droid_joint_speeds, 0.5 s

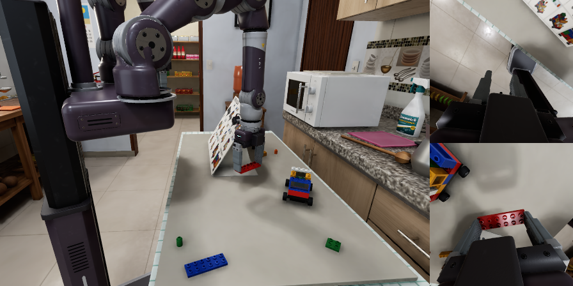R joints -4 49 17 112 -3 1 89, 383 -165 930, 0 0 -100, -99 -13 0, 89. L joints 40 -5 33 119 0 33 -41, 266 362 1138, 0 0 -100, -2 -100 0, 40. Torso joints 865. Base. Camera -66 -721 1262, 47 81 -34, 87 -49 1

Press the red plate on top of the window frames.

[0.35, 0.24, -0.28, -0.58, 0.09, 0.61, -1.11, 0.15, 0.00, 0.00, 0.00, 0.00, 0.00, 0.00, 0.00, 0.58, 0.000, 0.000, 0.000, 0.000]
